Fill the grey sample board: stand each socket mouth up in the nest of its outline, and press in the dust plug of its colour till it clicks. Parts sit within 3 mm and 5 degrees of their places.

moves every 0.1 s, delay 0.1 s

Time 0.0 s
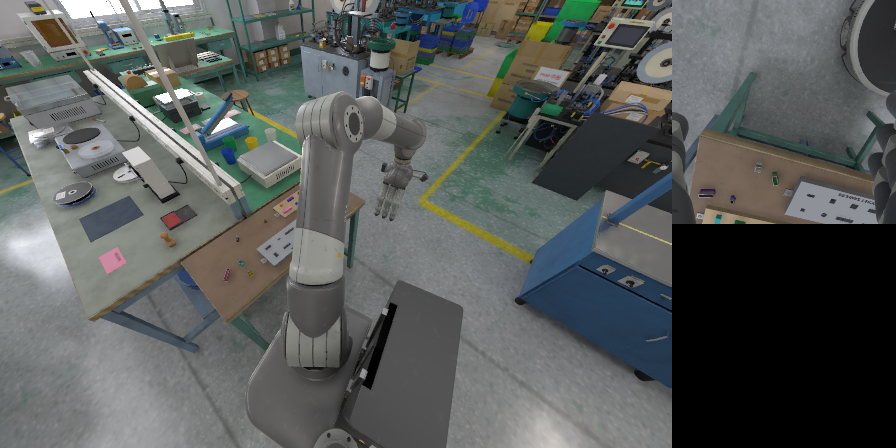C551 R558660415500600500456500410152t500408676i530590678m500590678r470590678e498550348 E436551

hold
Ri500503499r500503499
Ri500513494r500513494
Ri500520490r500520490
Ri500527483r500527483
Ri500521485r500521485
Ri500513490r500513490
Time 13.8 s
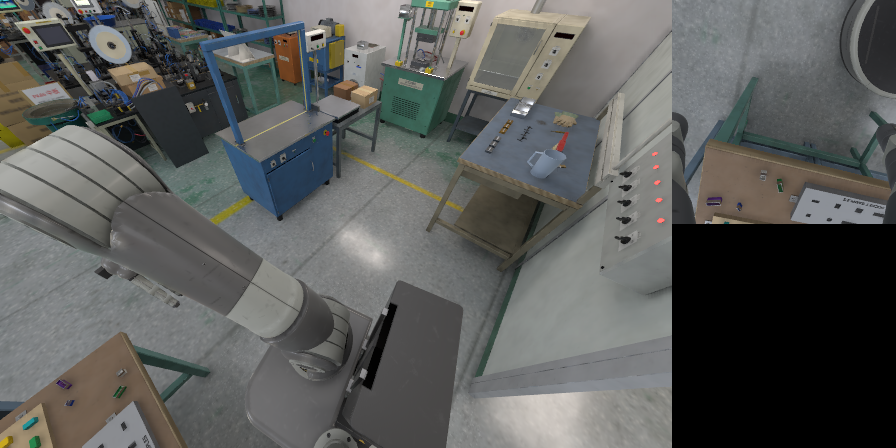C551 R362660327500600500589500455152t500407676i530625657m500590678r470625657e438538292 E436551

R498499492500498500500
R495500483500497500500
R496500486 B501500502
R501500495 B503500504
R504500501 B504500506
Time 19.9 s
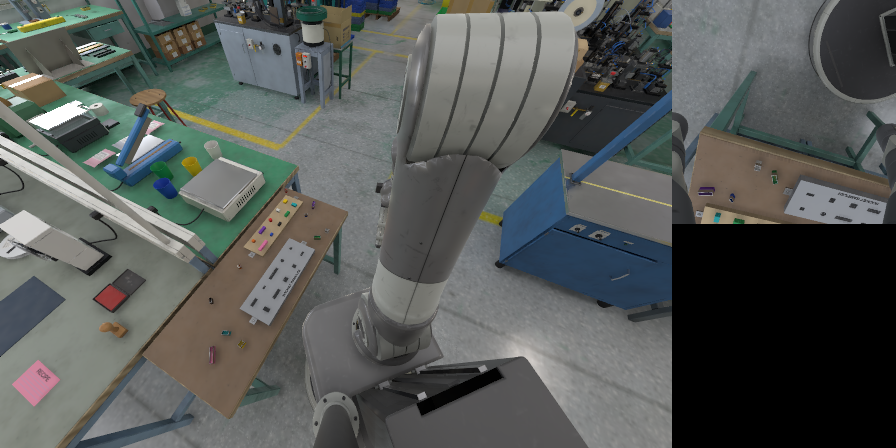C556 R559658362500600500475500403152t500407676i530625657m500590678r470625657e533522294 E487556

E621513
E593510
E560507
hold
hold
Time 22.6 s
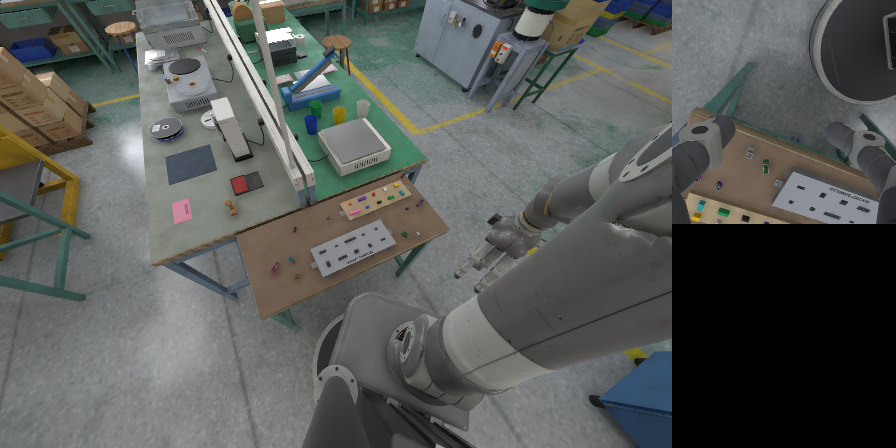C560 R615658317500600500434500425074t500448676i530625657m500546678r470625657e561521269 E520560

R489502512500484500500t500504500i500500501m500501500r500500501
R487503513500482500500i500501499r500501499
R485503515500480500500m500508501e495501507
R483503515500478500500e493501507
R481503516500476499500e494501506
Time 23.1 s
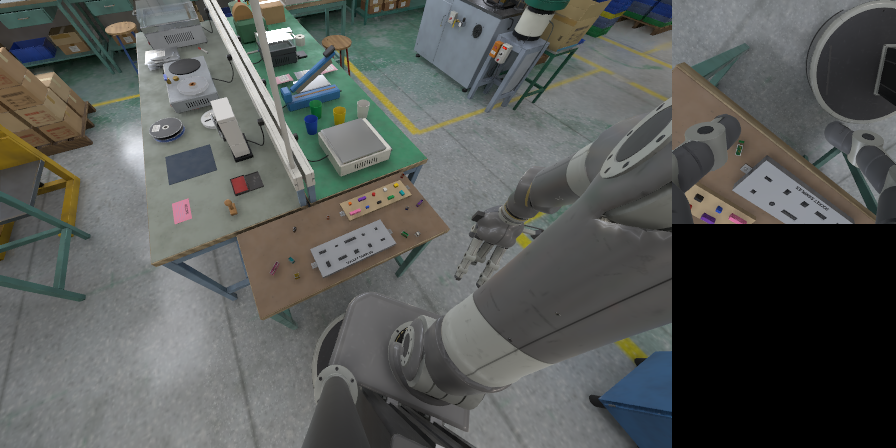C560 R607660324500600500464500407070t500452676i530624657m500545678r470624657e560521271 E520560

R479503516500474499500e495501506
R477503517500472500500e495501506
R475503518500471500500e494502507
R473504518500469500500e493502507
R471504517500468500500e493502507
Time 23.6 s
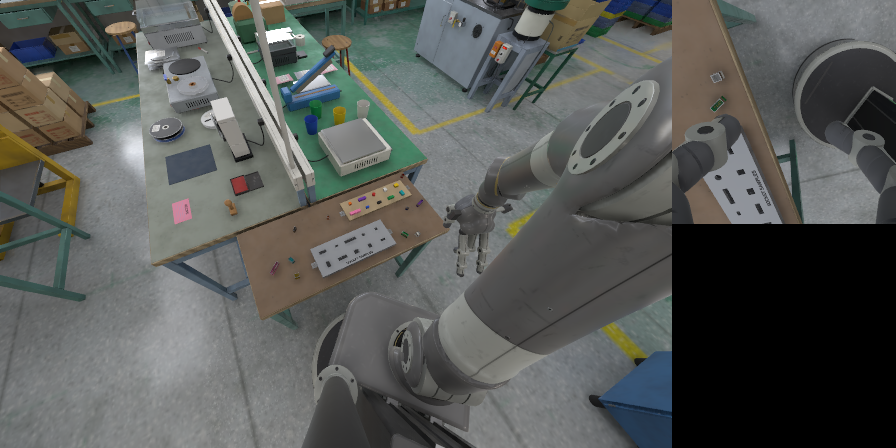C560 R596661333501600500510500401070t500452676i530624657m500545678r470624657e556522275 E520560

R470504516500467500500e492502507
R468504516500466500500e492502507
R466505515499465500500e491502507
R464505514499464501500e490502507
R462505512500463501500e490502506
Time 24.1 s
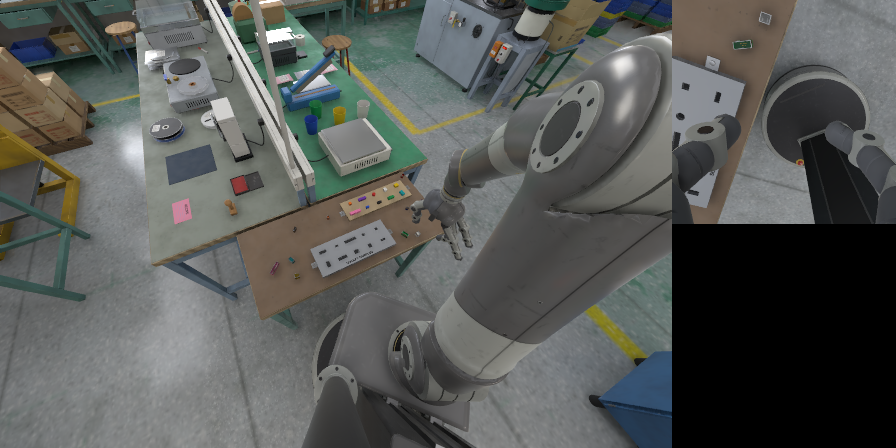C560 R577664342502600499574498433070t500452676i530624657m500545678r470624657e552523279 E520560

R462505511500463500500e489501505
R462505509500463500500e489502505
R461505508500463501500e489502504
R460505506500463501500e488502504
R460505504500463501500e487502503
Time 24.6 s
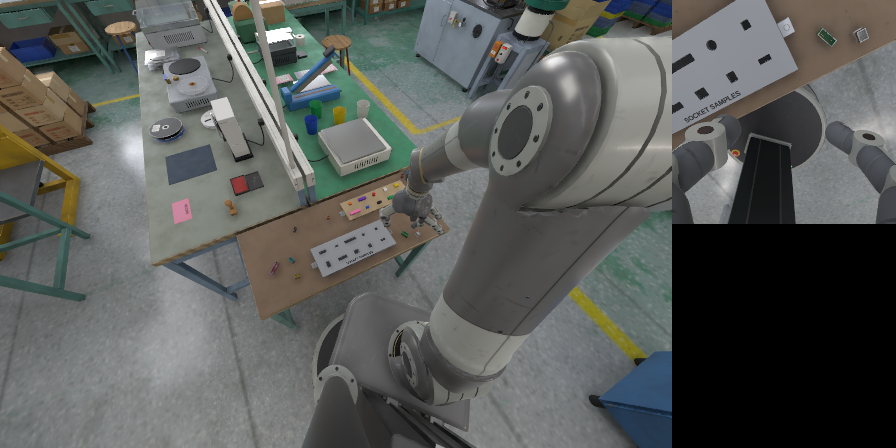C560 R556667348502600500600498499070t500452676i530624657m500545678r470624657e545524282 E520560

R460505502499463500500e488502503
R460505500499464500500e488502502
R462504499500465501500e488501501
R462504497500466501500e488501501
R463505495500467501500e488502501
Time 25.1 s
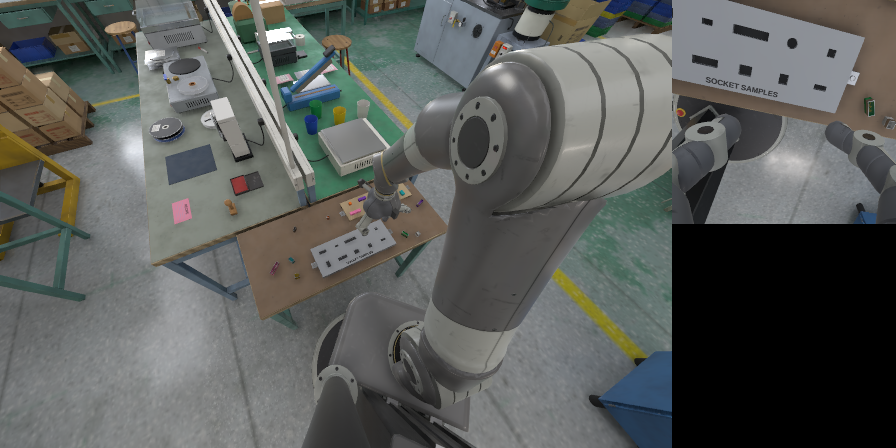C560 R534670348502600500577498564070t500452676i530624657m500545678r470624657e538525284 E520560

R465505494499468501500e488502501
R467504493499469501500e489502500
R468504492500470501500e489501499
R470504491500472500500e489501499
R472504491500474500500e490502499
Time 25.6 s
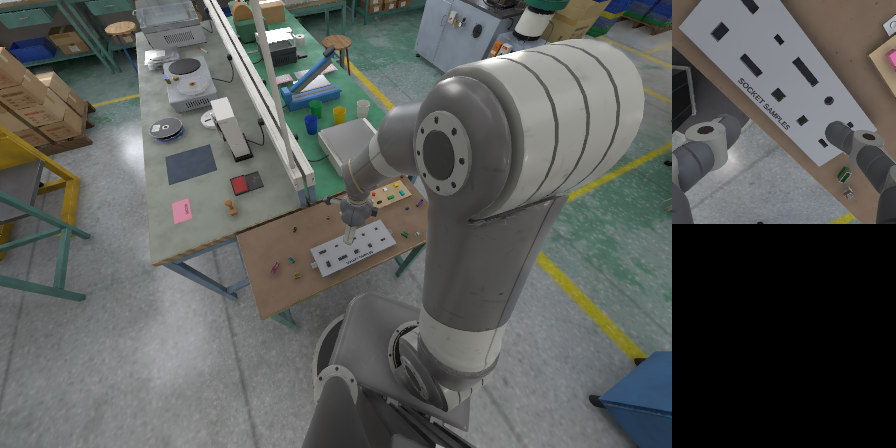C560 R515672344501600500526499596070t500452676i530624657m500545678r470624657e531526284 E520560

R474504491500476501500e491502499
R476503491499478501500e492501499
R479502491499479501500e493501499
R481502491500481501500e493501498
R484502492500484500500
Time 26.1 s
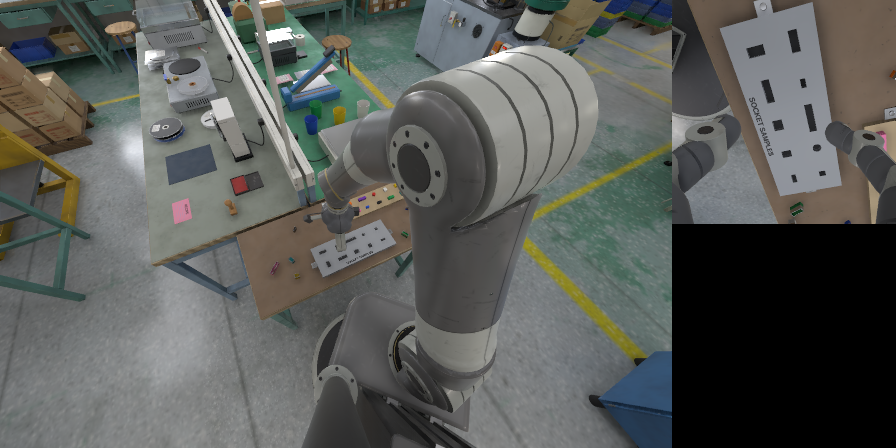C560 R501674339500600500482500598070t500452676i530624657m500545678r470624657e526527283 E520560

R486502493500487500500
R488502494500489501500
R491501495500490501500
R494501496500493500500e495501498
R495501497500496500500
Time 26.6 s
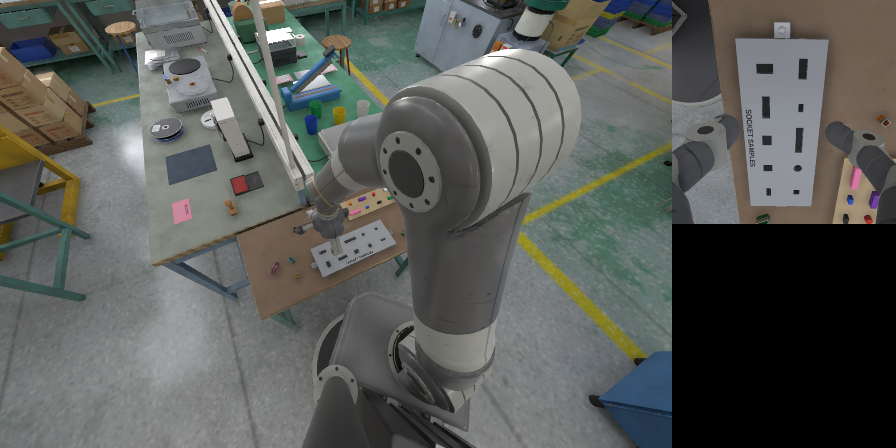C560 R495675336500600500461500592070t500452676i530624657m500545678r470624657e524528283 E520560

R497500498500498500500
hold
hold
hold
R493504496t500503500m500497500
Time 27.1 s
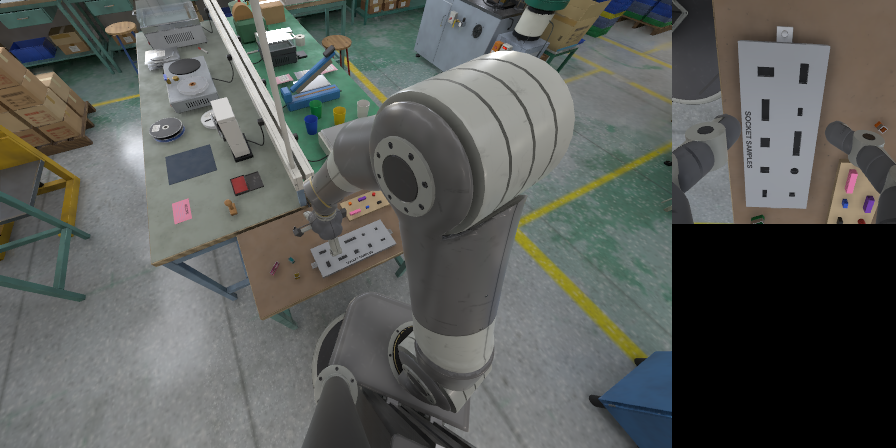C560 R494675335500600500457500590070t500452676i530624657m500545678r470624657e523528282 E520560

R486509492t500511500m500489500
R478514487t500512500m500488500
R472518483t500512500m500488500
R466523480500501500500t500508500m500494500
R463527478t500508498i500498502m500488497r500498502
